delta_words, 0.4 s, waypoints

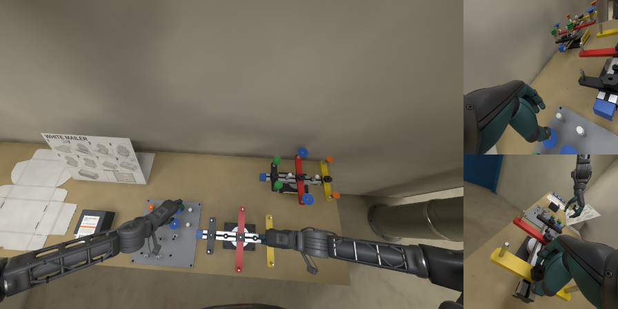R 169 814 -44, 1 100 1, -99 0 12, 39, tips 15 20 125, 23 74 126, 6 74 125, -10 40 66. L -242 777 60, 0 100 0, -53 0 -85, 37, tips 15 -21 124, 24 -73 126, 6 -73 125, -10 -40 66. Base. Camera 1797, 0 92 40, 100 0 0

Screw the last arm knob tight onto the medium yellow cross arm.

R left 1 ccw 1 close 12t500511500i500489500m500489501r500500500 L right 0 close 1t500500500i500499499m500500500r500500500 B500500500
